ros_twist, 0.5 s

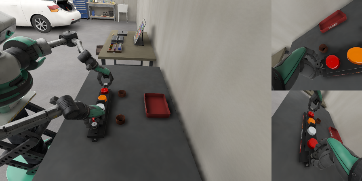R 530 -173 87, 1 0 -100, 46 89 0, 31, tips 15 24 124, 23 70 125, 7 70 126, -10 40 66, -21 39 59. L 529 171 87, 0 -1 -100, -96 -27 0, 32, tips 15 -23 124, 23 -70 125, 6 -70 125, -10 -40 65, -22 -40 58. Base. Camera 690 -605 596, 5 81 -58, 100 -2 5

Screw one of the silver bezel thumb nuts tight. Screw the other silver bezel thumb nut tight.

right_twist: {linear: {x: 0.000, y: 0.000, z: -0.001}, angular: {x: -0.01, y: 0.00, z: 1.76}}
right_gripper: {position: 0.019}
right_thumb: {thumb_x: 0.000, thumb_y: 0.013, thumb_z: 0.000}
right_index: {index_x: 0.000, index_y: -0.010, index_z: 0.000}
right_middle: {middle_x: 0.000, middle_y: -0.015, middle_z: 0.000}
right_ring: {ring_x: 0.000, ring_y: 0.000, ring_z: 0.000}
right_little: {little_x: 0.000, little_y: 0.000, little_z: 0.000}
left_twist: {linear: {x: 0.000, y: 0.000, z: 0.000}, angular: {x: 0.02, y: -0.01, z: 1.75}}
left_gripper: {position: 0.022}
left_thumb: {thumb_x: 0.000, thumb_y: -0.009, thumb_z: 0.000}
left_index: {index_x: 0.000, index_y: 0.009, index_z: 0.000}
left_middle: {middle_x: 0.000, middle_y: 0.013, middle_z: 0.000}
left_ring: {ring_x: 0.000, ring_y: 0.000, ring_z: 0.000}
left_little: {little_x: 0.000, little_y: 0.000, little_z: 0.000}
cmd_vel: {linear: {x: 0.000, y: 0.000}, angular: {z: 0.000}}
